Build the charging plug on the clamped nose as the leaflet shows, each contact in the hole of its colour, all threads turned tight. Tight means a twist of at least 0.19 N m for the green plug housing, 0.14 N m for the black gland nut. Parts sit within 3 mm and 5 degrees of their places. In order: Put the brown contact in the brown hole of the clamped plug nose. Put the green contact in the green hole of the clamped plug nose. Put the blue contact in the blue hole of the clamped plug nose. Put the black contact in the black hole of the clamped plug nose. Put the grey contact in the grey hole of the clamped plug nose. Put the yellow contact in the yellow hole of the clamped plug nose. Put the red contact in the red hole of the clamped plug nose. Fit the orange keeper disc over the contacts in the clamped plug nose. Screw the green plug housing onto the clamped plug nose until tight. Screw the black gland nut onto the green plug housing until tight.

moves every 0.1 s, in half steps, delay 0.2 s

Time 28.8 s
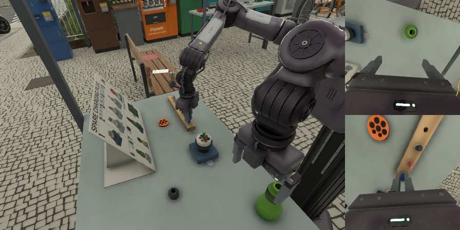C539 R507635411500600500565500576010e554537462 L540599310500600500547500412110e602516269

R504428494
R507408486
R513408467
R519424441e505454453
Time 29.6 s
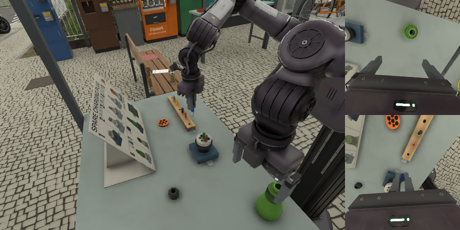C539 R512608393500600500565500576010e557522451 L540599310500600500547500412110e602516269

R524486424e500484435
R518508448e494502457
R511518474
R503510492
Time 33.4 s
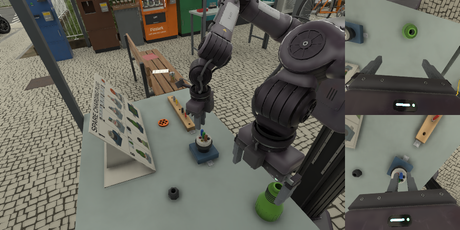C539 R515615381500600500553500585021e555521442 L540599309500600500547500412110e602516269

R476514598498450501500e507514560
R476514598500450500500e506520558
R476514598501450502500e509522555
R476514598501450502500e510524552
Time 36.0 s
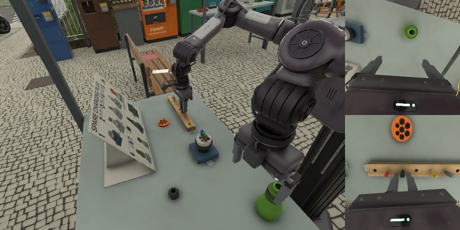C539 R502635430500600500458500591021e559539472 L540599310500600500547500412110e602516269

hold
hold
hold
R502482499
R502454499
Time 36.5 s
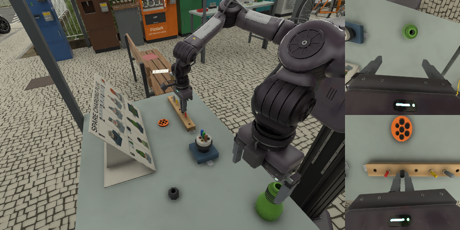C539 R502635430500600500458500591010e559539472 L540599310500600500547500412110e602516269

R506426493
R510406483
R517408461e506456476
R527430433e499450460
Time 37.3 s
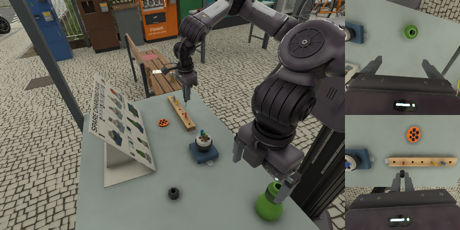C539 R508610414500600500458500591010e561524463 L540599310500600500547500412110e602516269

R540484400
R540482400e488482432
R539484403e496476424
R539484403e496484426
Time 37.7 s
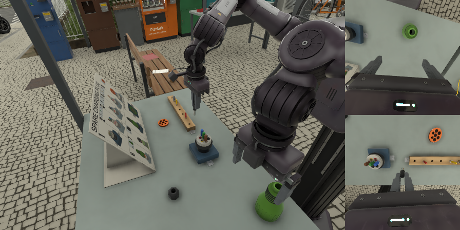C539 R517607392500600500458500591010e558519450 L540599310500600500547500412110e602516269

R533494420
R521512449
R512520476
R506512493
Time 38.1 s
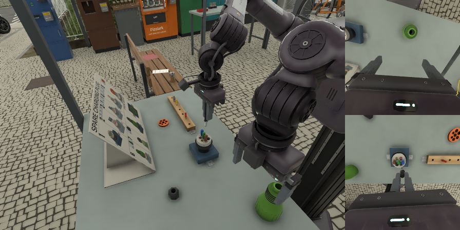C539 R524605372500600500458499591010e557518437 L540599309500600500547500412110e602516269

R503500501
hold
hold
hold
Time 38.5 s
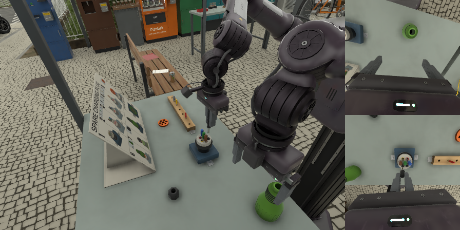C539 R524607370500600500458500591010e557519436 L540599310500600500547500412110e602516269

hold
R500500506
hold
hold
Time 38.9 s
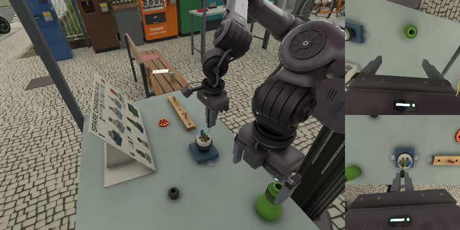C539 R524607370500600500458500591010e557519437 L540599310500600500547500412110e602516269

hold
R503516501
R503532501
R503536503
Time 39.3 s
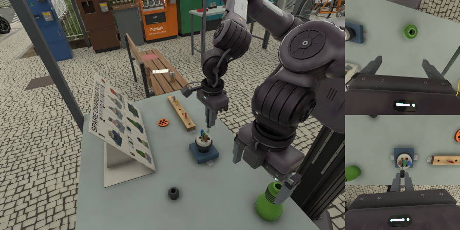C539 R524608370500600500458500591010e556519437 L540599310500600500547500412110e602516269

R503530503
R503528503
R501526502
R501524502
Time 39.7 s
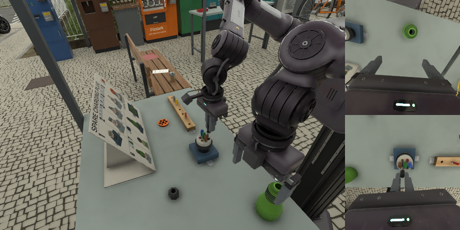C539 R525615370500600500458500591010e554523436 L540599310500600500547500412110e602516269

R503524501
R503518501
R501512504
R501506504
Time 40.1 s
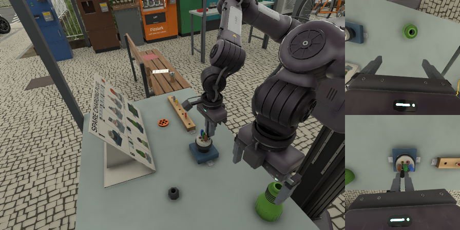C539 R524621370500600500458500591010e552526436 L540599310500600500547500412110e602516269

hold
hold
hold
R503500501500500500511
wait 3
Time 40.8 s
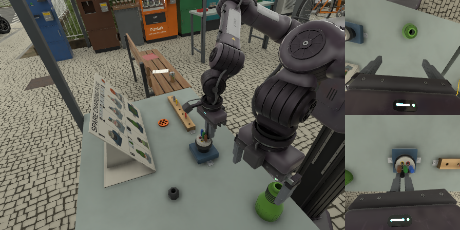C539 R524622370500600500458500591010e552526436 L540599310500600500547500412110e602516269

hold
hold
R501482504
R500456506500498500500
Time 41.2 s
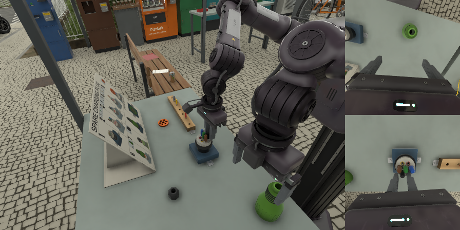C539 R524622370500600500458500591021e552526436 L540599310500600500547500412110e602516269

R494450528500494500500
R480468564500490500500e516478541
R470490592500488500500e516488556
R467504601500488500500e513498559
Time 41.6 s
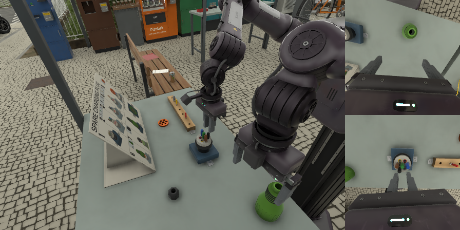C539 R522614377500600500454500589021e555521441 L540599309500600500547500412110e602516269

R467508601500488500500e512504558
R466508599500488500500e514504552
R466508599500488500500e511516554
R466508599500488500500e508524553
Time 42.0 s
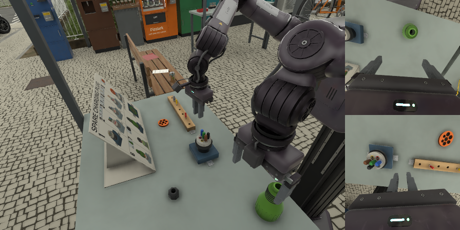C539 R514616399500600500446500584021e559521455 L540599310500600500547500412110e602516269

R466510599500488500500
R466508599501488502500
R466506599501486502500e508524538
R468508599502486499500e504526531
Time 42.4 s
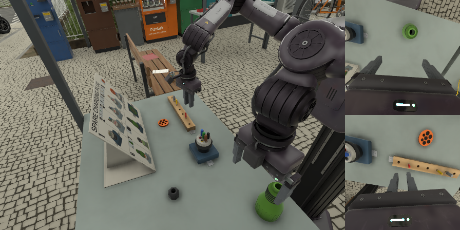C539 R506618421500600499439500579021e562525467 L540599310500600500547500412110e602516269

R468510599502488499500e504516520
R466506598501488502500e503518518
R466508598501488502500e498526518
R467514597500488500500e493526509
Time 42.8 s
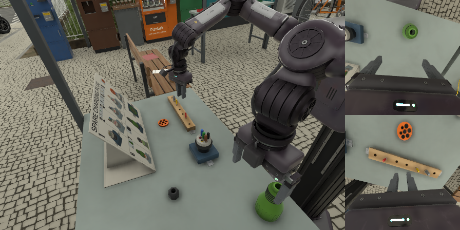C539 R498620442500600500431500573021e564530474 L540599310500600500547500412110e602516269

R472530582500488500500e487534505
R482554557501488502500e483544505
R492562529503492501500e482548503
R499552509
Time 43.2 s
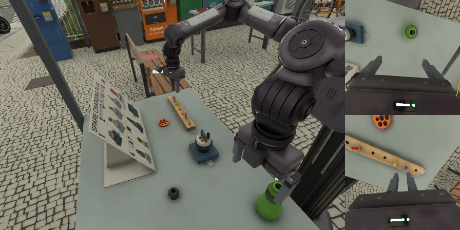C539 R492627460500600499425500566021e563537477 L540599310500600500547500412110e602516269

R502532499
R503512497
hold
hold
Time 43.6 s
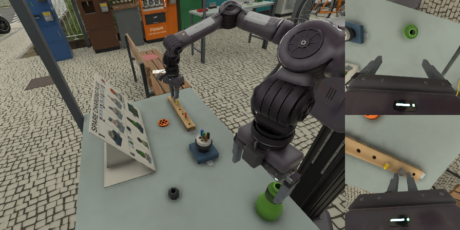C539 R492635462500600500424500565021e561542477 L540599310500600500547500412110e602516269

hold
hold
R502498499500498500500
R503496497
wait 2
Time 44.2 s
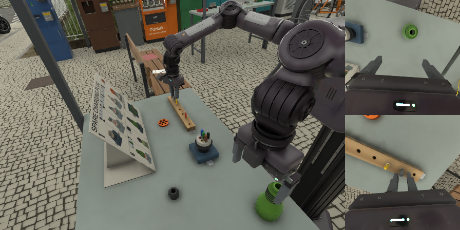C539 R492635462500600500424500565021e561542477 L540599310500600500547500412110e602516269

R504498499
hold
R502498499500500500479
hold
hold
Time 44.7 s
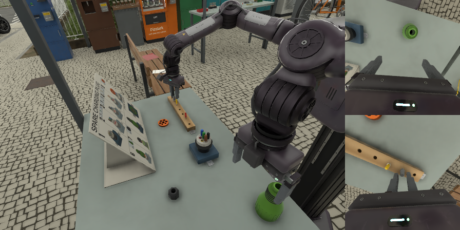C539 R492635461500600500424500564021e561542477 L540599310500600500547500412110e602516269

hold
hold
hold
R504494499
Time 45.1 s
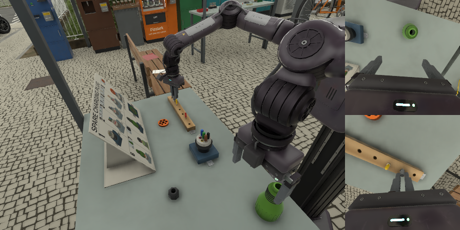C539 R492635461500600500424500564010e561542477 L540599310500600500547500412110e602516269

R504468499
R503436497
R507410486
R514404471
R526422440
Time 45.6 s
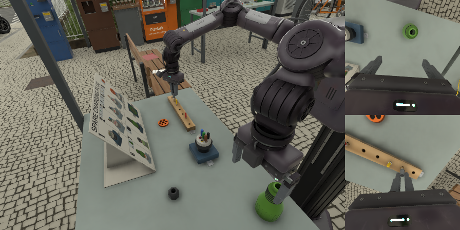C539 R492626461500600500424500565010e563537477 L540599310500600500547500412110e602516269

R533448414
R538470401e499468475
R540482396e495470470
R540486396e491474467
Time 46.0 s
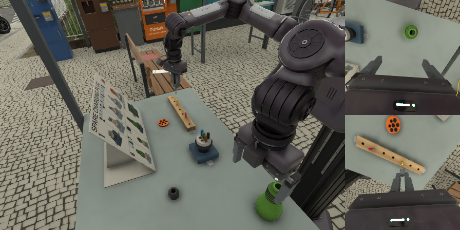C539 R497611446500600500424499564010e565530475 L540599310500600500547500412110e602516269

R540486396e489472461
R540488396e486478458
R540488396e482486455
R540488396e485480446
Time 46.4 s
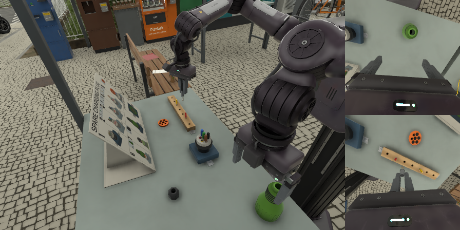C539 R505608423500600501424499564010e563524467 L540599310500600500547500412110e602516269

R540486396e488474438
R540486396e486480437
R541488398e484490438
R540488400e484492433
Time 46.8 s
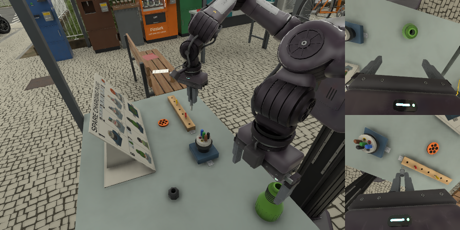C539 R514606400500600501424499565010e560519455 L540599310500600500547500412110e602516269

R536490406e495484429
R527506431e497490443
R519520460498502501500e491506467
R509516484
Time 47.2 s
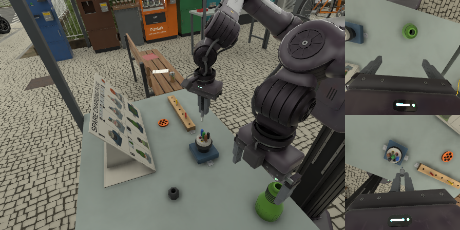C539 R522604379500600501423499564010e559516441 L540599310500600500547500412110e602516269

R502506499
hold
hold
hold
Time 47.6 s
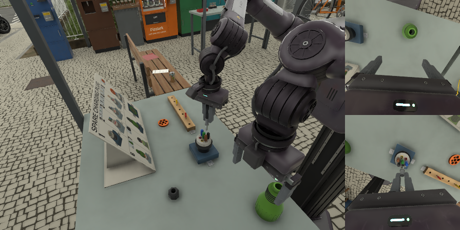C539 R523607375500600500424500565010e558517440 L540599310500600500547500412110e602516269

hold
R501498504
hold
R502500506
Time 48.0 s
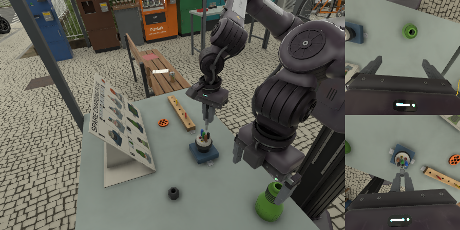C539 R523607375500600500424500565010e558517440 L540599310500600500547500412110e602516269

hold
hold
R503498501
R503508501
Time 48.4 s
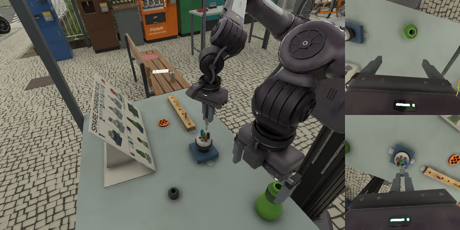C539 R523607375500600500424500565010e558517440 L540599310500600500547500412110e602516269

R503524501
R501534502
R501532502
R503530501
R503526503
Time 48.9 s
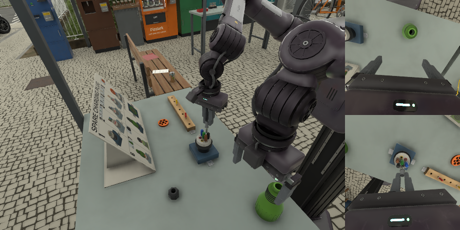C539 R523613375500600500424500565010e556520440 L540599310500600500547500412110e602516269

R503524503
R501524502
R501522502
R503516501
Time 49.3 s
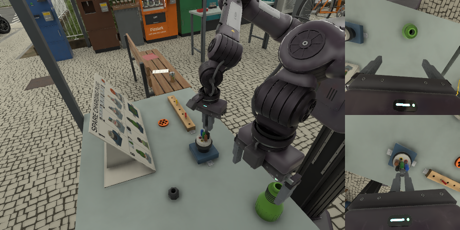C539 R523619375500600500424500565010e554523439 L540599310500600500547500412110e602516269

R503510501
hold
hold
R501500504500500500510
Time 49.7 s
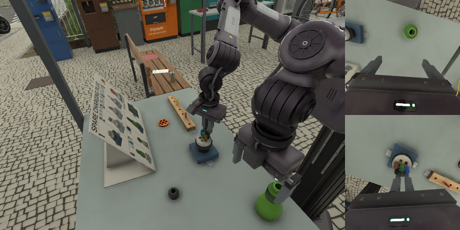C539 R523622375500600500424500565010e553525439 L540599310500600500547500412110e602516269

R501500504500500500508
hold
hold
hold
R503498501
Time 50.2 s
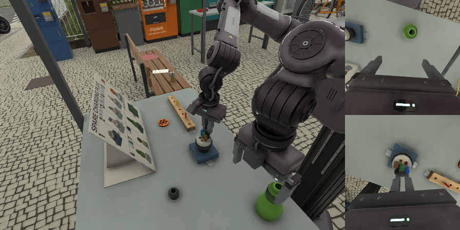C539 R523622375500600500424500565018e553525439 L540599310500600500547500412110e602516269

R501482504
R500452506500502500500
R490448530500508500500
R474474571500514500500
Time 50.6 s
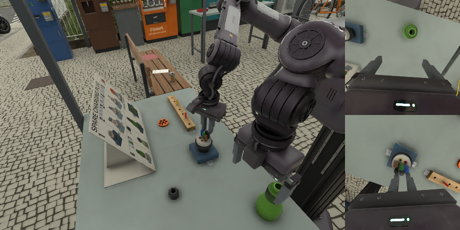C539 R523618376500600500425500566018e554523440 L540599310500600500547500412110e602516269

R461498597500518500500e512500558
R459508607500520500500e512504558
R458512605500518500500e511510554
R460512604500518500500
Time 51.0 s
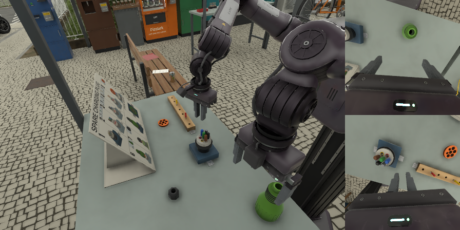C539 R515615394500600500434500575018e558522452 L540599310500600500547500412110e602516269

R459510602500520500500
R459510602500520500500
R460510604501518502500e505528539
R460510604503518501500e503530533
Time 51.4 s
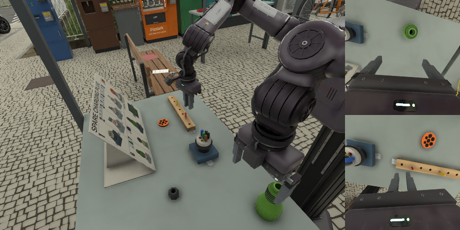C539 R505618417500600499445501584018e560525464 L540599310500600500547500412110e602516269

R459512602502518499500e500524522
R459514602500520500500e499516513
R466528589501520502500e493530514
R476554563501516502500e483550511
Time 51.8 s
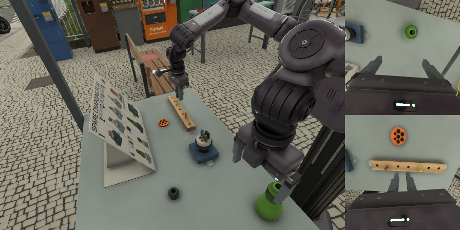C539 R496621440501600500458501591018e562530471 L540599310500600500547500412110e602516269

R487566537500512500500e481552506
R495558515e484544502
R500536500501502502500e489530500
R503514497e492516497
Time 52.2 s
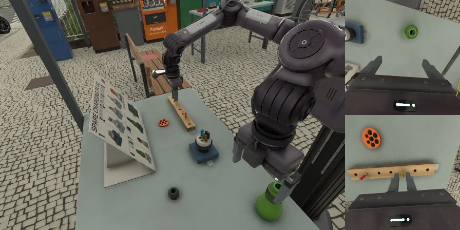C539 R492633450501600499466501594018e559540473 L540599310500600500547500412110e602516269

hold
hold
R504498499
hold
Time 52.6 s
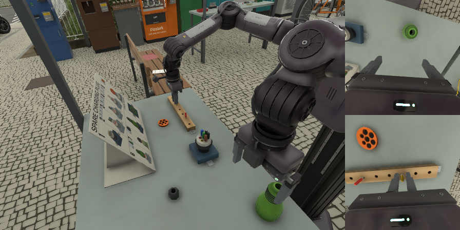C539 R492635449500600500466500594018e559542474 L540599310500600500547500412110e602516269

hold
hold
hold
R504496499
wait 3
R502500499500500500482
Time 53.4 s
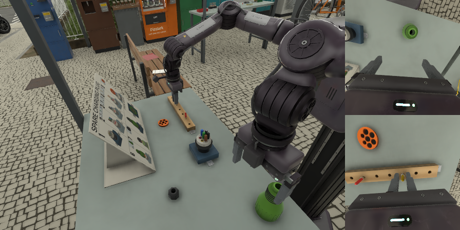C539 R492635449500600500466500594018e559542474 L540599310500600500547500412110e602516269

hold
hold
hold
hold
hold
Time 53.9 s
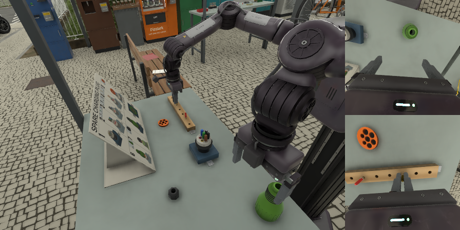C539 R492635449500600500466500594007e559542474 L540599310500600500547500412110e602516269

R504482499
R504454499
R504426494
R507408484
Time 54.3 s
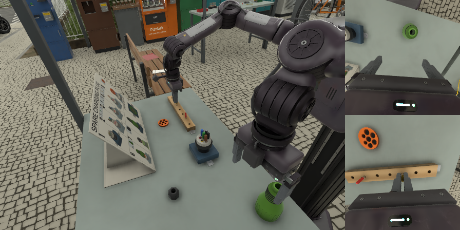C539 R492631449500600500466500594007e560540474 L540599310500600500547500412110e602516269

R513412463
R521432434e498458468
R527456412e495460459
R530474402e488474459
